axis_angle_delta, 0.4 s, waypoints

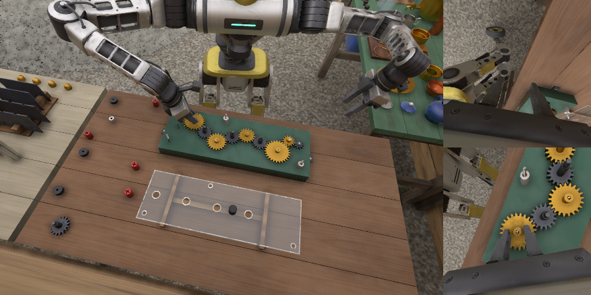R 307 -153 914, -17 38 -91, 91 41 0, 26. L 259 373 950, -4 -37 -93, 100 -9 0, 48. Base. Camera 809 -50 1559, -51 0 -86, -4 100 2

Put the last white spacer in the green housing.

right position: -0.5 -10.9 2.9; rotation: 0.00 -0.03 -1.00 8.7; gripper: 3.4
left position: 0.0 0.0 0.0
base: 0.0 0.0 0.0
